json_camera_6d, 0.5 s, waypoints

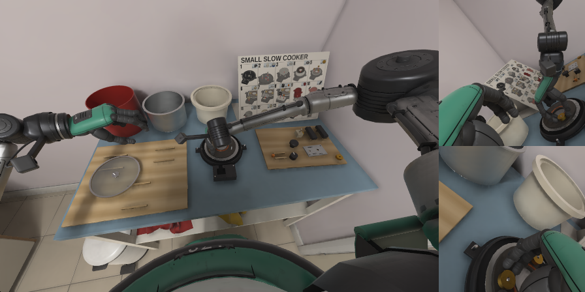R -29 7 582, 0 62 79, -15 -78 61, 28, tips 15 26 124, 24 69 125, 6 69 125, -10 41 61, -22 40 54. L -239 -36 424, 50 28 82, -72 66 21, 46, tips 15 -16 125, 24 -77 125, 6 -77 125, -10 -40 66, -21 -39 60. Base. Head -9 48. Camera 512, 1 -62 -79
{"right": {"position": [-0.029, 0.007, 0.582], "rotation": [-0.989, 0.117, -0.087, -0.145, -0.778, 0.611], "gripper": 0.028, "thumb": [0.015, 0.026, 0.124], "index": [0.024, 0.069, 0.125], "middle": [0.006, 0.069, 0.125], "ring": [-0.010, 0.041, 0.061], "little": [-0.022, 0.040, 0.054]}, "left": {"position": [-0.239, -0.036, 0.424], "rotation": [0.476, 0.699, -0.533, -0.723, 0.656, 0.215], "gripper": 0.046, "thumb": [0.015, -0.016, 0.125], "index": [0.024, -0.077, 0.125], "middle": [0.006, -0.077, 0.125], "ring": [-0.010, -0.040, 0.066], "little": [-0.021, -0.039, 0.060]}, "base": [0.000, 0.000, 0.000], "head": [-0.158, 0.846]}

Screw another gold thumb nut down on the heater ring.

{"right": {"position": [-0.027, 0.008, 0.581], "rotation": [-0.587, 0.638, -0.498, -0.809, -0.462, 0.363], "gripper": 0.028, "thumb": [0.015, 0.025, 0.124], "index": [0.023, 0.069, 0.125], "middle": [0.007, 0.069, 0.125], "ring": [-0.010, 0.040, 0.066], "little": [-0.021, 0.039, 0.060]}, "left": {"position": [-0.238, -0.035, 0.425], "rotation": [0.477, 0.699, -0.533, -0.724, 0.656, 0.214], "gripper": 0.046, "thumb": [0.015, -0.016, 0.125], "index": [0.024, -0.077, 0.125], "middle": [0.006, -0.076, 0.125], "ring": [-0.010, -0.040, 0.066], "little": [-0.021, -0.039, 0.060]}, "base": [0.000, 0.000, 0.000], "head": [-0.157, 0.846]}
